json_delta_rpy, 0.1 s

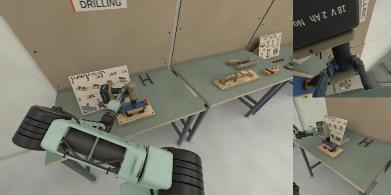R 595 17 237, 74 -66 12, -14 3 99, 52. Base. Head -21 46. Camera -7 107 779, 65 -25 -72, -36 -93 0

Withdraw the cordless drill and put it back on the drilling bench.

{"arm": {"position": {"x": 0.1, "y": -0.3, "z": 2.3}, "rotation": {"roll": 0.4, "pitch": 0.6, "yaw": 0.0}, "grip": 0.17}}
